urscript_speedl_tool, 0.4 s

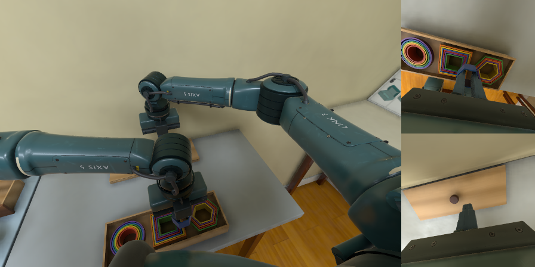R -125 416 422, -3 100 2, 95 2 32, 0. L -45 425 186, 0 100 -1, 94 0 33, 14. Base. Camera 502, 0 66 75, 100 0 0

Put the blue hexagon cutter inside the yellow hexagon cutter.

speedl(in_tool([0.002, 0.000, -0.001, 0.00, 0.00, 0.00]), a=5) # right
rq_move(255) # right
speedl(in_tool([0.009, 0.112, 0.014, 0.01, 0.02, 0.03]), a=5) # left
rq_move(213) # left
set_base([0.000, 0.000, 0.000])
